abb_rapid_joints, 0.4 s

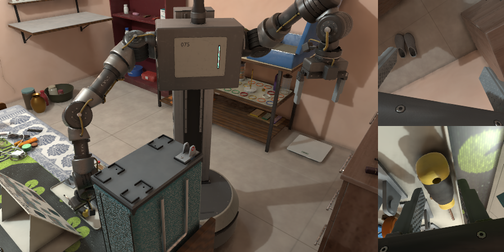R joints 54 41 -121 58 -56 -6 -106, 326 -550 513, -33 -31 -89, 68 -73 0, 44. L joints 138 22 -135 83 -74 46 140, 564 289 1129, 0 0 -100, 0 100 0, 110. Torso joints 673. Base. Camera 1321 -181 1518, -85 10 -52, 11 99 1
T_ROB_R: MoveAbsJ [54.5,41.0,-121.5,58.4,-55.8,-6.5,-105.5], vmax, fine, tool0;
T_ROB_R: g_MoveTo 44.4;
T_ROB_L: MoveAbsJ [138.3,21.8,-134.8,83.1,-74.4,46.2,139.7], vmax, fine, tool0;
T_ROB_L: g_MoveTo 110.0;
Set_torso [673.0];
Set_base [0.0,0.0,0.0];

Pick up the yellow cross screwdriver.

T_ROB_R: MoveAbsJ [54.1,40.6,-121.5,57.7,-55.4,-6.3,-105.7], vmax, fine, tool0;
T_ROB_R: g_MoveTo 4.4;
